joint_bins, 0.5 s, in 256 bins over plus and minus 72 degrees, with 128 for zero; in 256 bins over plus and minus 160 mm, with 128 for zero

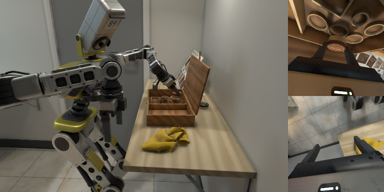R joints 44 104 -27 127 -71 98 -149, 275 -385 967, 0 0 -100, 0 100 0, 110. L joints 102 52 -107 127 52 -88 104, 465 237 899, 58 28 -77, -43 90 0, 56. Torso joints 321. Base. Camera 494 -969 1311, -18 92 -34, 98 19 -1

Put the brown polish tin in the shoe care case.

128 128 128 128 128 128 128 255 126 127 126 127 125 129 130 110 127 128 128 128
